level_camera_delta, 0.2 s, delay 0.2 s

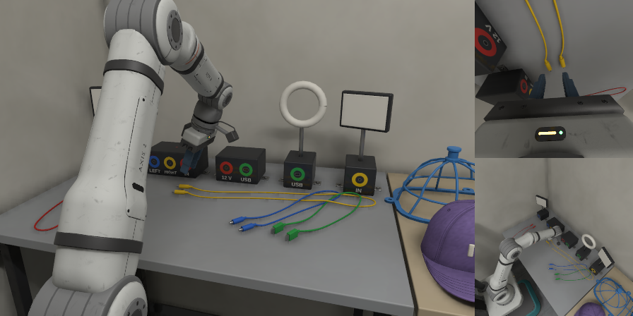R -140 339 940, -37 92 15, -38 0 -93, 34. Base. Camera 417, -1 32 95, 100 2 0

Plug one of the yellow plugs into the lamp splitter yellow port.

R490528482500473500500 B500500500
